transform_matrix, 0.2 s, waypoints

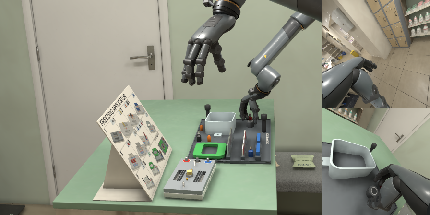R 365 -532 43, 0 0 -100, 49 -87 0, 47, tips 17 15 124, 26 78 125, 6 79 125, -13 40 67. L 601 336 463, 0 0 -100, -71 -70 0, 96, tips 17 13 122, 29 -106 123, 6 -107 125, -18 -107 121. Camera 682 1517 748, 2 -96 -29, -100 0 -7
right matrix: 0.874 0.486 0.003 0.365 0.486 -0.874 -0.002 -0.532 0.001 0.003 -1.000 0.043; gripper: 0.047; thumb: 0.017 0.015 0.124; index: 0.026 0.078 0.125; middle: 0.006 0.079 0.125; ring: -0.013 0.040 0.067
left matrix: 0.705 -0.709 0.000 0.601 -0.709 -0.705 -0.001 0.336 0.001 0.001 -1.000 0.463; gripper: 0.096; thumb: 0.017 0.013 0.122; index: 0.029 -0.106 0.123; middle: 0.006 -0.107 0.125; ring: -0.018 -0.107 0.121

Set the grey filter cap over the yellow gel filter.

right matrix: 0.874 0.486 0.004 0.365 0.486 -0.874 -0.003 -0.532 0.002 0.004 -1.000 0.034; ring: -0.013 0.040 0.066
left matrix: 0.705 -0.709 0.000 0.602 -0.709 -0.705 -0.001 0.336 0.001 0.001 -1.000 0.463
